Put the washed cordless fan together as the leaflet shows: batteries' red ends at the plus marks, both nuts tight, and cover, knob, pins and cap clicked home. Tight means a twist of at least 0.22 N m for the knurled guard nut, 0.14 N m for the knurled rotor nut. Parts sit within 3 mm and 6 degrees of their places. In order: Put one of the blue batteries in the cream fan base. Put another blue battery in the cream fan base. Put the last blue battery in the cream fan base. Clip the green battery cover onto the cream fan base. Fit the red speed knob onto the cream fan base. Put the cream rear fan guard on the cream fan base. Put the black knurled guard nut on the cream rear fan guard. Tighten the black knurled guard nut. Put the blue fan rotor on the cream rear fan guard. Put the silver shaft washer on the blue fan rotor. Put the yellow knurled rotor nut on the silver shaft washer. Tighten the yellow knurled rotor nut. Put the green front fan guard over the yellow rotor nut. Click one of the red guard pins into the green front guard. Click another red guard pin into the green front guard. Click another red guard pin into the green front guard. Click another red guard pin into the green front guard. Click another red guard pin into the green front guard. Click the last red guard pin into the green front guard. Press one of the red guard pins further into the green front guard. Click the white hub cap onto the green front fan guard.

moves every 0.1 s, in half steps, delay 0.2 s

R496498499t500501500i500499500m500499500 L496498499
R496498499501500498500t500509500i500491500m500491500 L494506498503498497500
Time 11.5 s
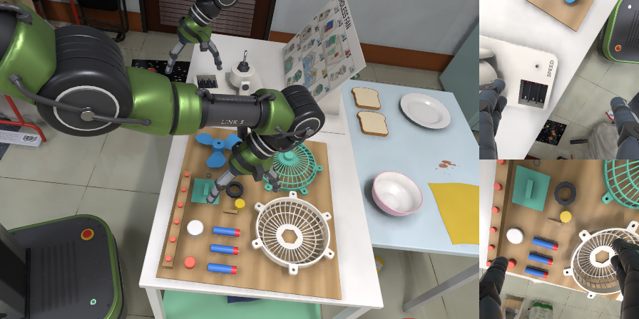C552 R528654353500600500595500533126t500425646i512574647m488574647e467567332 L492654457500600500406500467126t500575645i512426647m488426647e431567436

Rt500512500i500488500m500488500 L492518497506494494500
R496498499501500496500t500511499i500489499m500489499 L491522495506494494500
Rt500510499i500490499m500490499 L493514495504496495500
Rt500511500i500489500m500489500 L496504499
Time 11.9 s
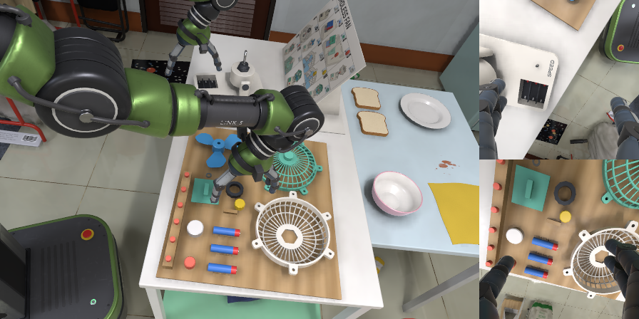C552 R528654353501600500595499533108t500437646i512562647m488562647e466568332 L491656457502600503406503465126t500575645i512426647m488426647e429570435

Rt500512500i500488500m500488500
Rt500512500i500488500m500488500
Rt500512500i500488500m500488500
Rt500512500i500488500m500488500
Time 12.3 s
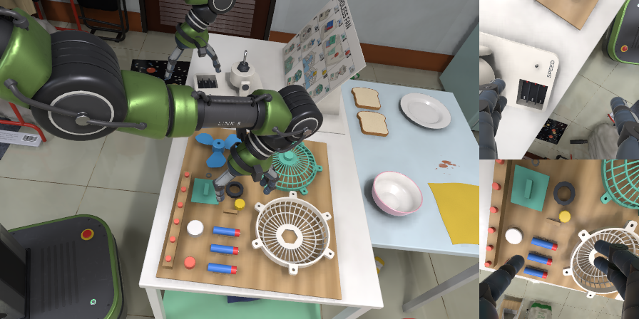C552 R528654353502600501595498533080t500451645i512548647m488548647e466569331 L491657457503600503407504465126t500575645i512426647m488426647e428570435

Rt500512500i500488500m500488500
Rt500512500i500488500m500488500 L494496498
Rt500512500i500488500m500488500 L492496497
Rt500512500i500488500m500488500
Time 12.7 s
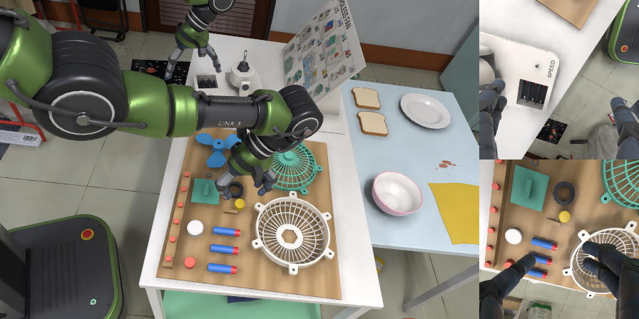C552 R528654353502600501595498533051t500465646i512534647m488534647e466569331 L491657457503600503407504465126t500575645i512426647m488426647e428570435

Rt500503500i500498500m500498500
Rt500511497i500492498m500492498
Rt500502500i500498500m500498500
Rt500510497i500492498m500492498
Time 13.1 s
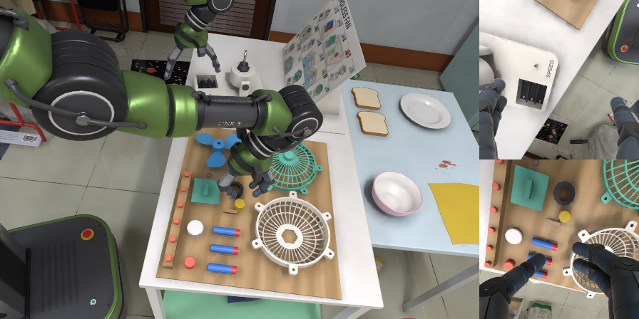C552 R528654353502600501595498533032t500476645i512525646m488525646e466569331 L490657457503600503407504465126t500575645i512426647m488426647e428571435

Rt500499501i500499501m500499501
R497498497t500505499i500496499m500496499 L496498499500498500500
R500502483502496501500t500497502i500501501m500501501 L492510499505492498500
R501506462506492500500 L487526500512484496500
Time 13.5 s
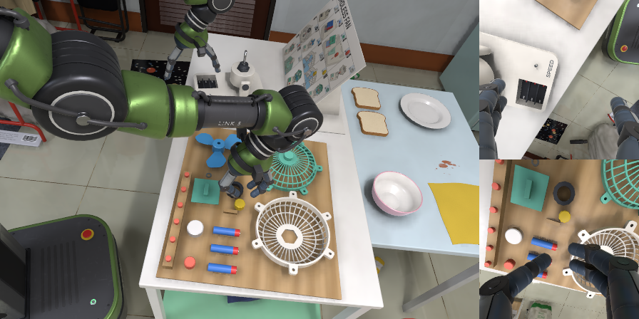C552 R528654353502600501595498533022t500481644i512520646m488520646e466569331 L490657457503600503407504464126t500575645i512426647m488426647e428571435

R502512433511482500500 L470542507520472497500
R500514409515474499500 L452552515525464496500
R495510394517466500500 L427552527522458499500
R490504389518460498500 L406548539514458503500
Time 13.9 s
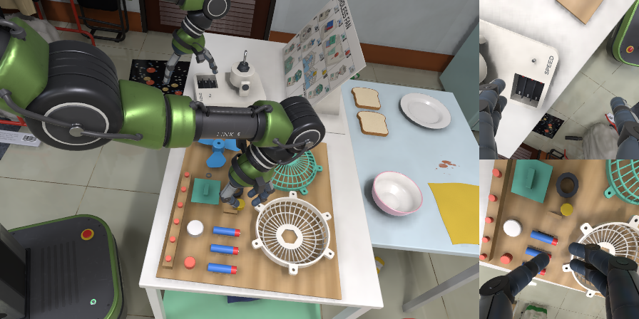C552 R529656344501600506591496541024t500479646i512520646m488520646e464572326 L487663458504599513412510453126t500575645i512426647m488426647e423575433

R486498394516456497500 L392540549506462506500
R484492399514454496500 L382536552497470508500
R483488403510452497500 L380536547492478506500
R482484405506452496500 L381540539489486502500
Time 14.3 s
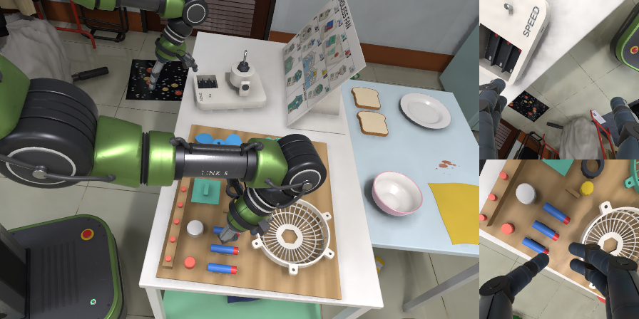C552 R527656326500599517579490561024t500479646i512520646m488520646e457578317 L470671466497598519425511435126t500575645i512426647m488426647e411582434

R483480403505452493500 L388550522489494496500
R483476397503452492500 L400562507491502488500
R483474390499452491500 L417576490499510478500
R482474381494454492500 L434586477507516468500
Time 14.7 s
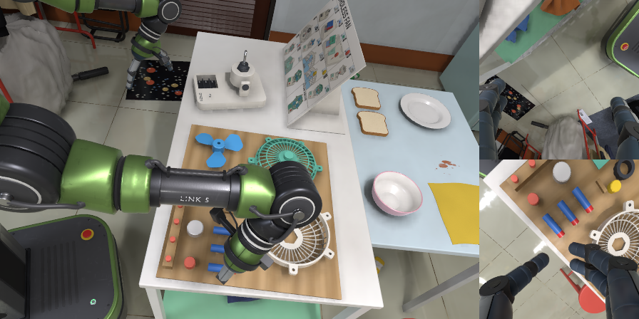C552 R524653309498598520558484580024t500479646i512520646m488520646e450583311 L451679471498599512429507430126t500575645i512426647m488426647e398588434

R480472374491454490500 L453586465515522463500
R478472369486456491500 L470580460520524462500
R475472371484458492500 L483562462520522467500
R474472374481464493500 L492544470518516472500
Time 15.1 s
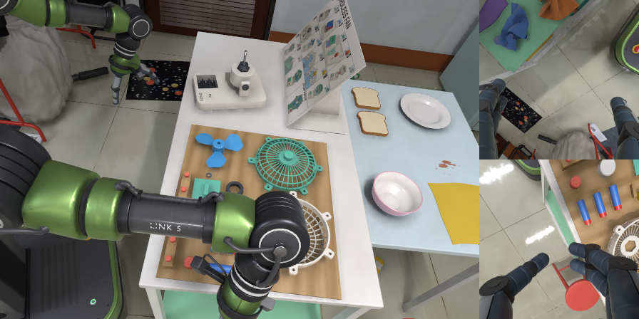C552 R521649288498599516533485593024t500479646i512520646m488520646e442587306 L442694467519597516425525439126t500575645i512426647m488426647e384593425

R475474385481468493500 L496524482512510483500
R475478402482474496500
R478482423484480497500
R482486443488488498500 L498500499
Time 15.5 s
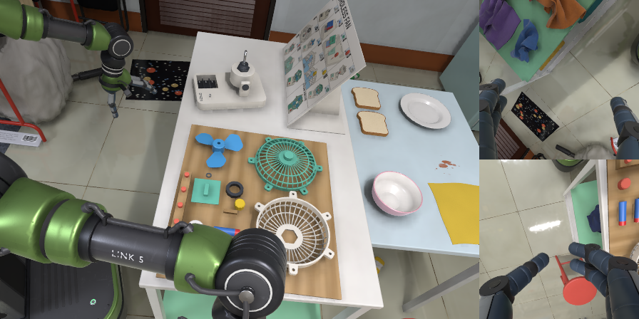C552 R517644268499600506513494599024t500479646i512520646m488520646e436589303 L442700463531592522424538447126t500575645i512426647m488426647e377594420

R488490466492492499500
hold
hold
R496498499
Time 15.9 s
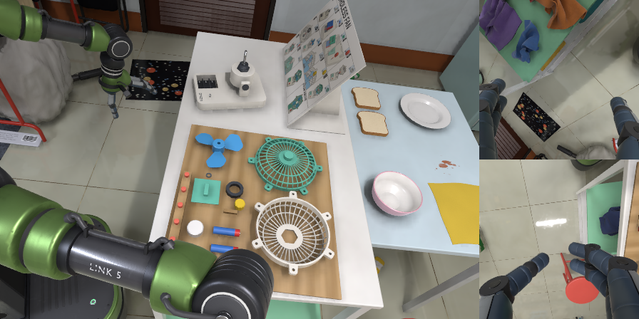C552 R515643260500600501507499600024t500479646i512520646m488520646e433590302 L442700463532592522424539448126t500575645i512426647m488426647e377594420

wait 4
R497498501 L499502502
hold
R496498501
hold
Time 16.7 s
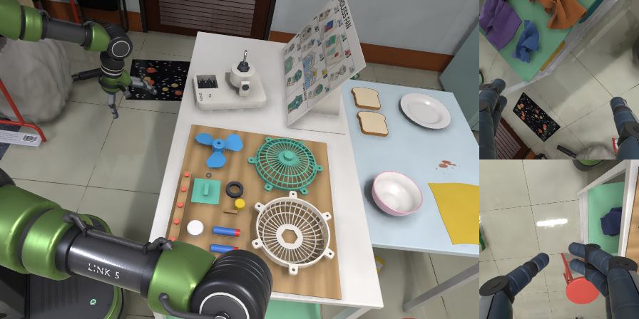C552 R515642260500600500507500600024t500479646i512520646m488520646e433590302 L442700463531592522424539447126t500575645i512426647m488426647e377594420

hold
hold
hold
B502505500
B506513500
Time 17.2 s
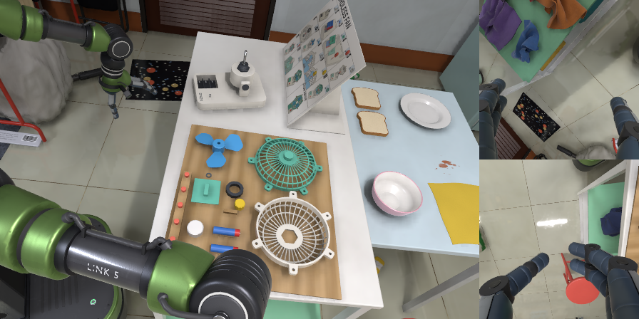C552 R515642260500600500507500600024t500479646i512520646m488520646e433590302 L442700463531592522424539447126t500575645i512426647m488426647e377594420

R499496504 B511524500
B515534499
B519543499
B522550499
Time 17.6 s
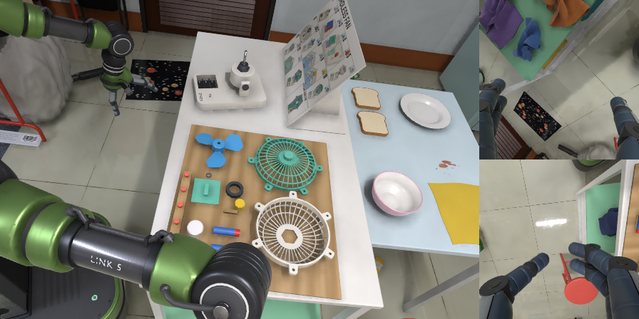C552 R515643266500600501507499600024t500479646i512520646m488520646e434590312 L442699469531592523424539448126t500575645i512426647m488426647e378594430

B525556500
B526560500
B527562499
B527562499
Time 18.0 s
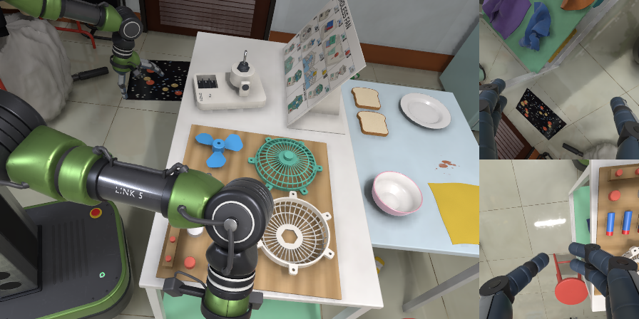C552 R517642291500600500507500600024t500479646i512520646m488520646e436590337 L445700494532592522424539448126t500575645i512426647m488426647e381594455

B527561499
B526558499
B524553499
L499498497 B520546500
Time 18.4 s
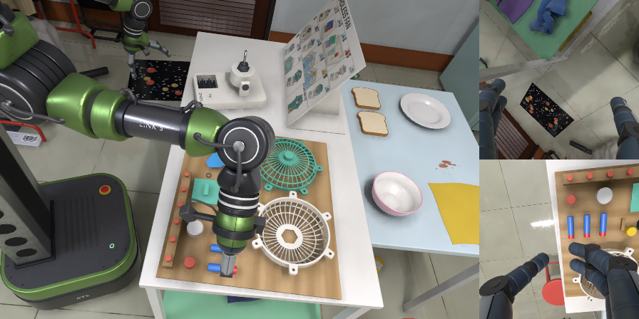C552 R519642319500600500508500600024t500479646i512520646m488520646e438590365 L447700522532592522424539448126t500575645i512426647m488426647e383594483

B516538500
B513528500
B508518500
B504508500
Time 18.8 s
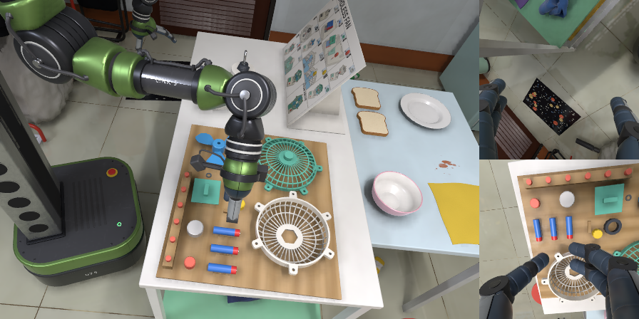C552 R521642340500600500508500600024t500479646i512520646m488520646e440590383 L449700543532592522424538448126t500575645i512426647m488426647e384594501

hold
hold
hold
hold
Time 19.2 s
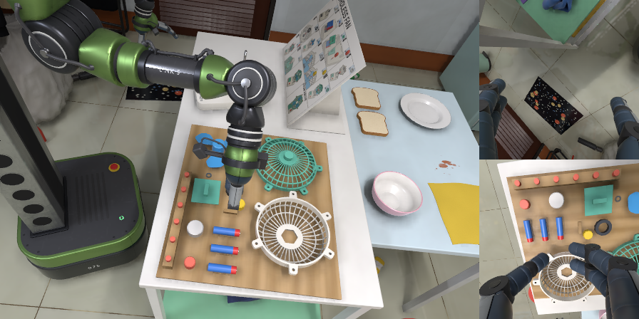C552 R521642343500600500508500600024t500479646i512520646m488520646e440590385 L450700546532592522424538448126t500575645i512426647m488426647e385594504

hold
hold
R497508501e500510500 L497508501e502510501
R496524499e500526500 L498524499e502526501
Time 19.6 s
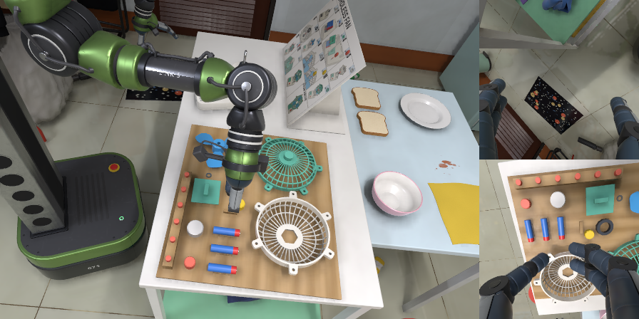C552 R521642342500600500508500600024t500479646i512520646m488520646e440590385 L450700546532592522424538448126t500575645i512426647m488426647e385594504

R496542499e500542500 L498542499e502542501
R498550499e502550501 L498550499e502552501
R500546500e503548499 L500546500e500550500
R499530502e503534499 L500532500e500534500
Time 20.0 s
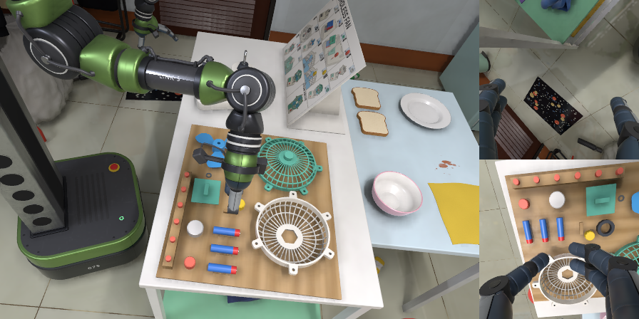C552 R521647342500600500508500600024t500479646i512520646m488520646e440595385 L450705546532592522424538448126t500575645i512426647m488426647e385600504

L498514499
hold
R496500499
hold
